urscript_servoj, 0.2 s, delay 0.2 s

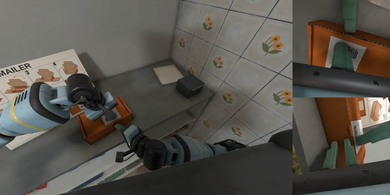R joints 49 24 -74 124 161 56 -30, 411 59 44, 74 58 -33, 31 13 94, 14. L joints 87 32 -71 112 -109 88 -83, 456 75 77, 11 -24 -97, -37 89 -26, 0. Torso joints 453. Base. Head -12 48. Camera 163 -16 506, 65 -14 -75, -21 -98 0
servoj([0.8506, 0.4190, -1.2915, 2.1568, 2.8148, 0.9761, -0.5240]) # right
rq_move(222) # right
servoj([1.5265, 0.5670, -1.2382, 1.9487, -1.8947, 1.5280, -1.4540]) # left
rq_move(255) # left
set_torso([0.453])
set_base([0.000, 0.000, 0.0000])
set_head([-0.2072, 0.8429])

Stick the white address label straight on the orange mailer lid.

servoj([0.8153, 0.4741, -1.2968, 2.2300, 2.7912, 0.9914, -0.5202]) # right
rq_move(190) # right
servoj([1.6002, 0.6527, -1.1741, 2.0279, -1.7573, 1.5943, -1.4456]) # left
rq_move(179) # left
set_torso([0.454])
set_base([0.000, 0.000, 0.0002])
